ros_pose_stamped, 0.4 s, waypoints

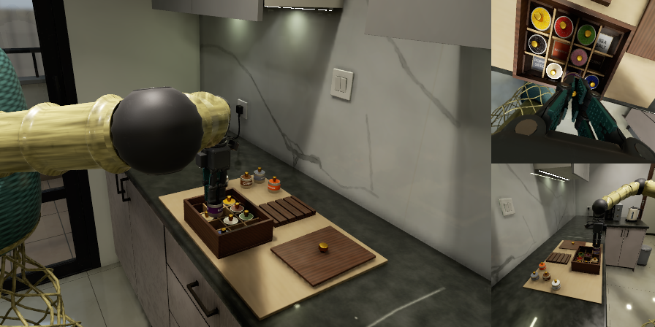R 643 -83 157, 0 0 -100, 28 -96 0, 8. Base. Camera 458 -1013 656, 26 88 -39, 96 -27 3
pose: {position: {x: 0.6433, y: -0.0825, z: 0.1570}, orientation: {x: 0.990, y: 0.140, z: 0.001, w: 0.001}}
gripper: {position: 0.0076}
base: {forward: 0.0000, left: 0.0000, turn_left: 0.000}

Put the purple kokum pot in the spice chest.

pose: {position: {x: 0.6428, y: -0.0820, z: 0.1394}, orientation: {x: 0.990, y: 0.140, z: 0.001, w: 0.002}}
gripper: {position: 0.0000}
